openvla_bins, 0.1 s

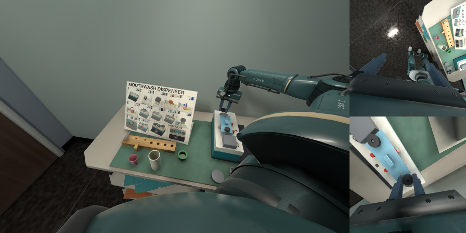R 280 -41 667, 0 74 67, -84 -37 41, 25. L -436 -37 39, 0 74 67, 82 -38 43, 110. Base. Head -35 42. Camera 619, 0 -74 -67

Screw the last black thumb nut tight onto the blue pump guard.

132 132 127 129 120 121 0 128 128 128 128 128 128 255 128 128 128 128 128
